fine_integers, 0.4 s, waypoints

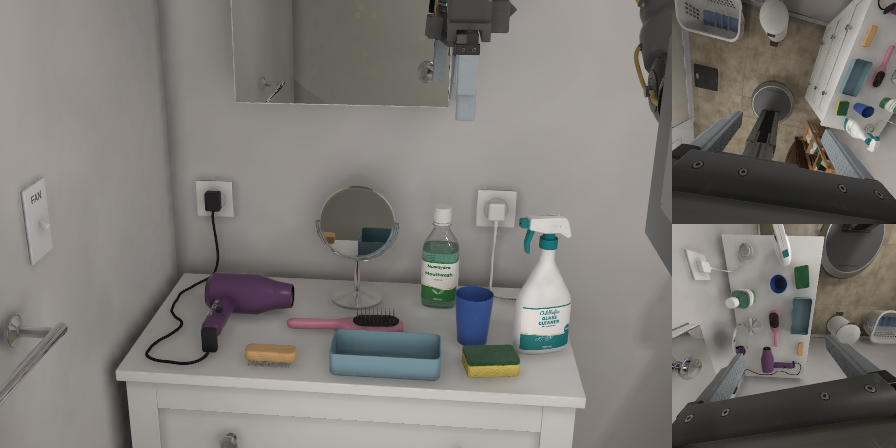R 399 -535 510, 8 -3 -100, -25 97 -5, 110. L 382 -61 586, 0 0 -100, 0 -100 0, 110. Camera 412 950 800, 11 -93 -35, -99 -12 0
39890,-53461,50967,-3927,30384,-688,11000,38209,-6093,58560,-31411,0,8,11000

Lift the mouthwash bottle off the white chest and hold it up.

43512,-55954,44978,-10112,27209,-2654,11000,38212,-6094,58585,-31411,-2,5,11000
